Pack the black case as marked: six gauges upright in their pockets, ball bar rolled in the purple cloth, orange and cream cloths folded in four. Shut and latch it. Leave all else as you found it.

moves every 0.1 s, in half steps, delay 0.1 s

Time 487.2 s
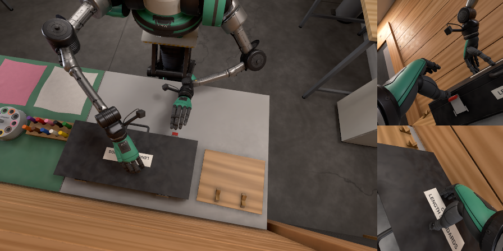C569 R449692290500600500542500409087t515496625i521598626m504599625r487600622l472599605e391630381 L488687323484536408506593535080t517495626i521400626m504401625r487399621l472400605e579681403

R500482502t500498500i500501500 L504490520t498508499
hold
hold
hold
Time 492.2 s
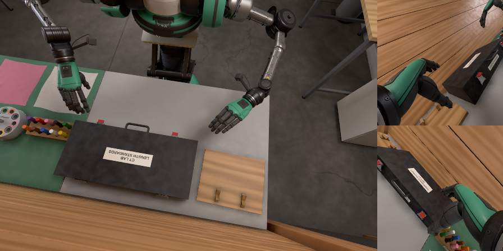C569 R402660342504597477519477405096t515488623i521606624m504607625r487607622l472604602e349631446 L534673317442568456555573540096t515512623i521395624m504394625r487393621l472397603e602654425

R451480543496504498500 L562494483506530498500
R469488527 L540496491504520498500
R488496512 L518498496
hold
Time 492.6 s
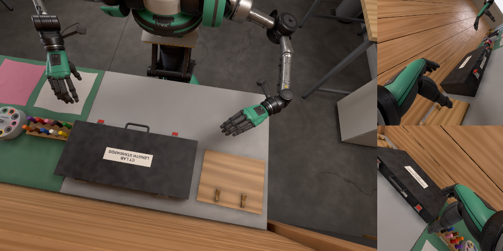C569 R396658348505597475517475405096t515488623i521606624m504607625r487607622l472604602e349634456 L543673315437570466561572533096t515512623i521395624m504394625r487393621l472397603e601653418

hold
hold
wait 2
R500500498 L500498504
L500496504
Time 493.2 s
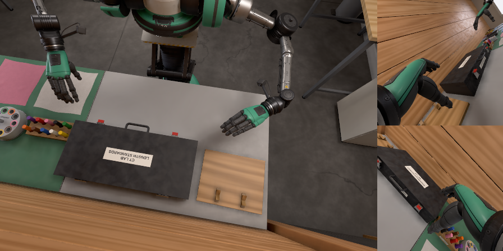C569 R396658348505597476517475405096t515488623i521606624m504607625r487607622l472604602e349634456 L543673315437570466561571533096t515512623i521395624m504394625r487393621l472397603e601652418

hold
hold
hold
hold
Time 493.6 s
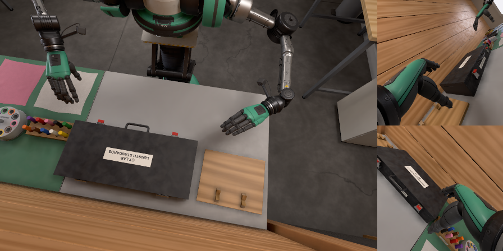C569 R396658348505597476517475405096t515488623i521606624m504607625r487607622l472604602e349634456 L543672315437570466561571533096t515512623i521395624m504394625r487393621l472397603e601652419

hold
hold
hold
hold
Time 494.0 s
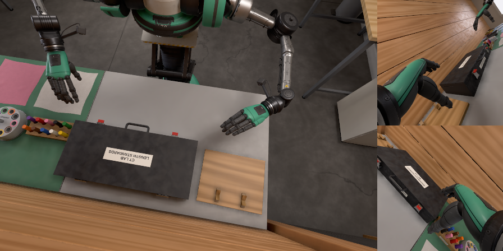C569 R396658348505597476517475405096t515488623i521606624m504607625r487607622l472604602e349634456 L543672315437570466561571533096t515512623i521395624m504394625r487393621l472397603e601652419

hold
hold
hold
hold
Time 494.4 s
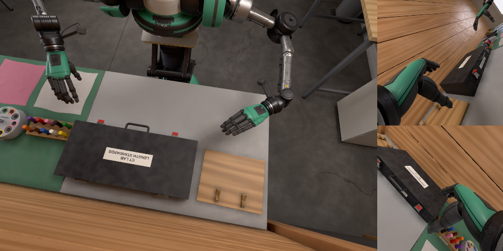C569 R396658348505597476517475405096t515488623i521606624m504607625r487607622l472604602e349634456 L543672315437570466561571533096t515512623i521395624m504394625r487393621l472397603e601652419

done
